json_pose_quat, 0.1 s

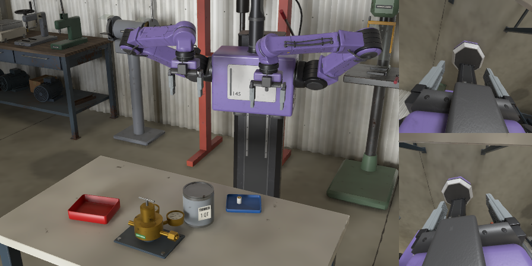R 376 -197 1065, 0 0 -100, 0 -100 0, 94. L 346 94 1030, 0 0 -100, 0 -100 0, 94. Base. Camera 1938 305 1607, -88 -26 -39, -27 96 -2
{"right": {"position": [0.376, -0.197, 1.065], "rotation": [0.001, -1.000, -0.001, 0.000], "gripper": 0.094}, "left": {"position": [0.346, 0.094, 1.030], "rotation": [0.000, 1.000, 0.000, 0.000], "gripper": 0.094}, "base": [0.000, 0.000, 0.000]}

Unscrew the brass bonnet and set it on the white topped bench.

{"right": {"position": [0.376, -0.197, 1.066]}, "base": [0.013, 0.000, 0.000]}
